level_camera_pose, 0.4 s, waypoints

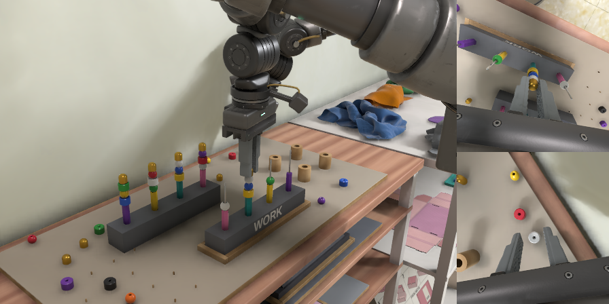R 42 465 1194, -37 91 -21, -48 0 88, 33. L 38 369 798, 0 100 0, -53 0 -85, 14. Base. Camera 521, 0 39 92, 100 0 0
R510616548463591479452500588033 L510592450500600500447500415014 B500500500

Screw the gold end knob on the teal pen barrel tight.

R510616548463591479450500587033 L510592450500600500471500404008 B499500500
